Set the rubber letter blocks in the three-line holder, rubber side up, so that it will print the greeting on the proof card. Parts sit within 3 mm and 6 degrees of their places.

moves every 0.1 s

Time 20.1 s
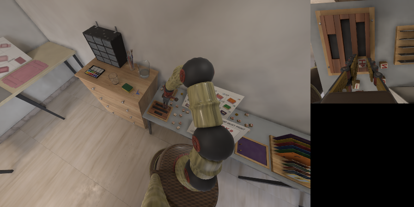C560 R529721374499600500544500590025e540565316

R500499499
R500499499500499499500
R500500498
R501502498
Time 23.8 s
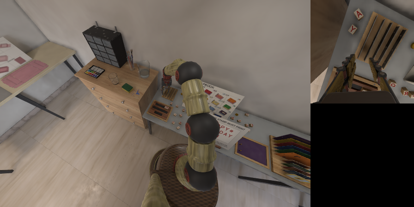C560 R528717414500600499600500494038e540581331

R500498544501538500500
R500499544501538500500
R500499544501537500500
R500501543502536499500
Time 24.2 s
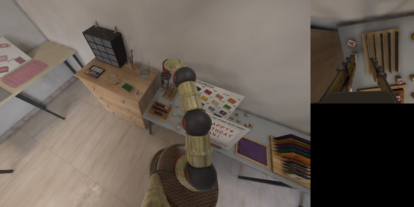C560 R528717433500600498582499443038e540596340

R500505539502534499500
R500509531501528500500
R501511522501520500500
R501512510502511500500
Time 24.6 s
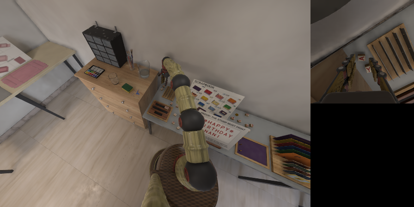C560 R527722445500600498556498417038e540615347

R501510502
R501504498
R501500498
hold
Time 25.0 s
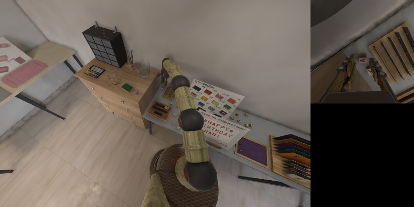C560 R527724446500600500555500416038e540617348

hold
R499501496500500501500
R497503494
R498506494
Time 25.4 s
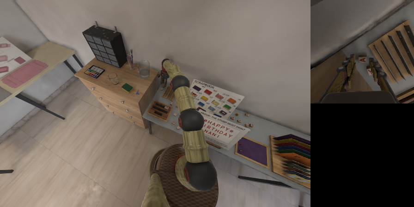C560 R526726445500600500555500416038e540617347

R499508496
R501508498
R501507498
R501503498
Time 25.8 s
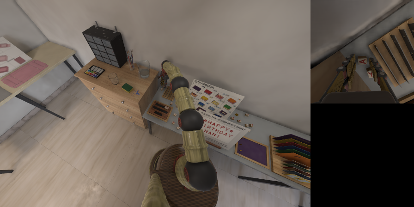C560 R526730444500600499555500416038e540619348

R501501498500501500482
hold
hold
hold
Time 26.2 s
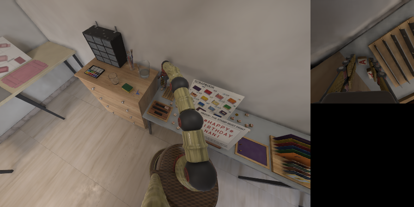C560 R526730445500600499554499416035e540620348

hold
hold
hold
hold
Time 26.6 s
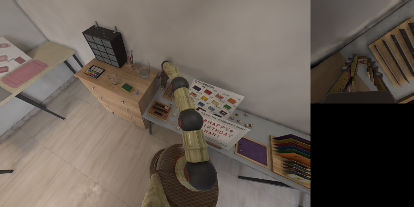C560 R526730445500600499554499416025e540620348

R500497498
R501491498
R501483497
R501479490501503500500
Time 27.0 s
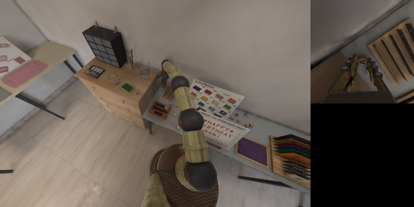C560 R526728444500600499554500416025e540618347

R500479480500508500500
R499480466500513500500
R499482455500518500500
R499486446499522500500
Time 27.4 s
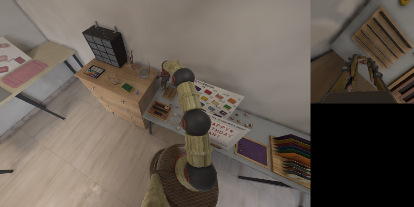C560 R526720429500600501534501406025e539598341

R498489442499524500500
R498491442499524500500
R498491442498524500500
R499491442498525500500
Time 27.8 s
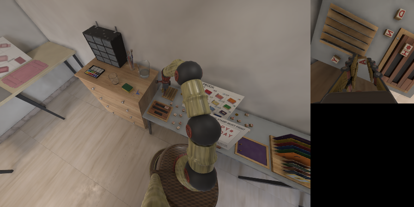C560 R525716406500600501500501400025e539579329

R499492441499525500500
R498494442499524500500
R498497444499523500500
R499503454498519500500
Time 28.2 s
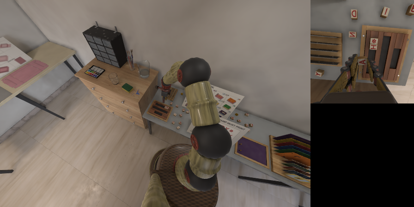C560 R524715383500600501465501406025e538566317

R500509466499515501500
R500512481499509501500
R500513492
R500507498
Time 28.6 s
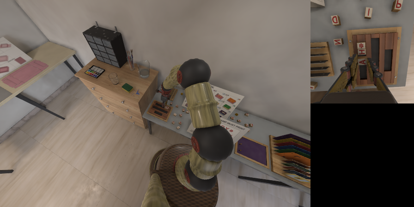C560 R524721376499600499455499410025e538566316

hold
R501498498
hold
hold
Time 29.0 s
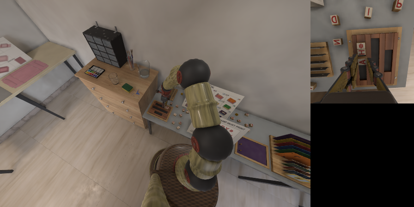C560 R524721376499600500456499410025e538566316

hold
hold
R501499499500499499500
R501501499
R500503499
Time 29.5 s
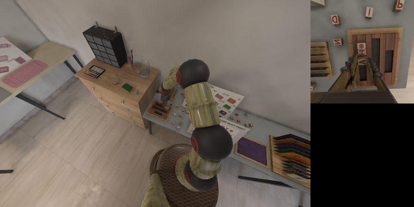C560 R524722376500600500456500410025e537567316

R501504499
R501504499
R501504499
R501504499
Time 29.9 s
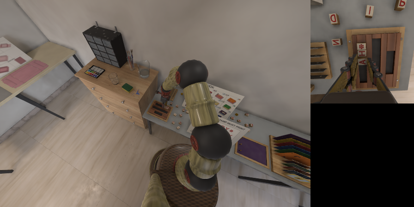C560 R524724376500600499456500410025e537568318

R501504499
R501504499
R501504498
R502504498
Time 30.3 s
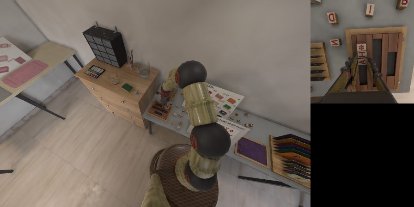C560 R524727376500600500456500410025e537570319

R502503498
R501502499
hold
R501500499
hold
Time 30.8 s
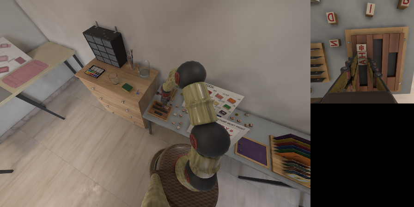C560 R524728376500600500456500410025e537571320

hold
R501498499
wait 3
R501499499500500500510
R501499499500500500506
hold
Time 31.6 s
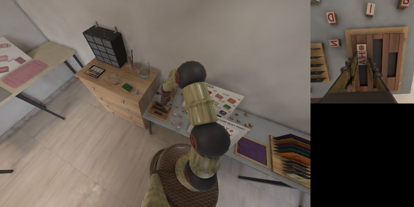C560 R525728376500600499456499410025e537571319

hold
hold
hold
R500496499
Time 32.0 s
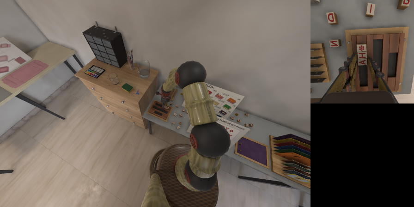C560 R525728376500600499456500410031e537571319

R500491499
R501484498501499500507
R504480493500495500500
R507480486500488500500
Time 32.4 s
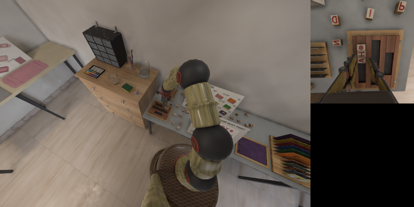C560 R525722374500600500461500408031e538567316

R513483477500478500500
R517487468500470500500
R520491462500465500500
R521495459499462500500
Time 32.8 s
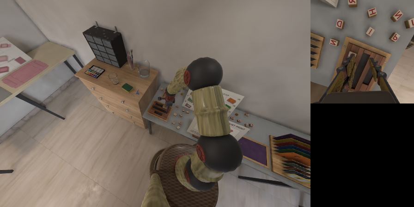C559 R532717361500600501505501400038e541559308

R522497458499461500500
R522497459499461500500
R522498459499461500500
R520501461500462499500
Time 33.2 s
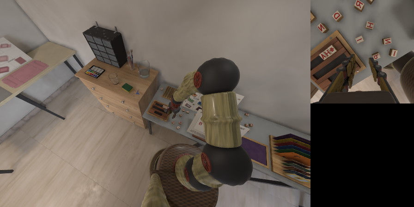C559 R541717344500600501558501419038e546554300

R517507467500468499500
R513511475499476500500
R508514485499486500500
R504514494
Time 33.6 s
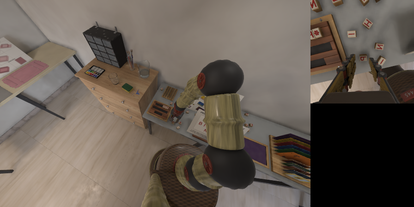C559 R546723336500600500580500440038e549555300

R501508497
R501501498500500500500
hold
R501498499
